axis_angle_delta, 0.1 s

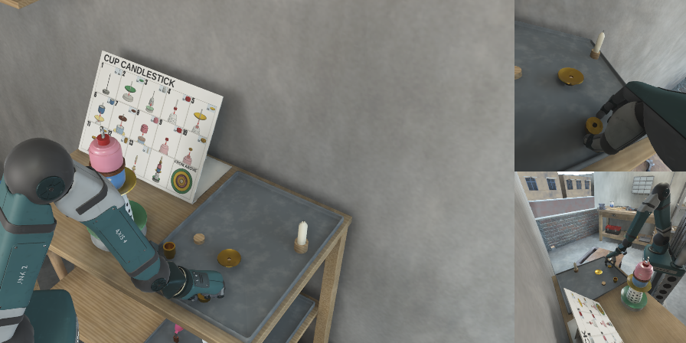R 411 235 22, -4 31 -95, 99 13 0, 19, tips 15 23 124, 15 71 125, 6 43 74. Base. Camera 422 -650 1121, 8 76 -64, 100 -9 3

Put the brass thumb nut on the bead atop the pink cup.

position: 0.0 0.0 0.0; rotation: -0.68 -0.35 -0.64 0.1; gripper: 1.4; thumb: 0.0 0.4 0.0; index: 0.0 -0.5 0.0; middle: 0.0 0.0 0.0
base: 0.0 0.0 0.0
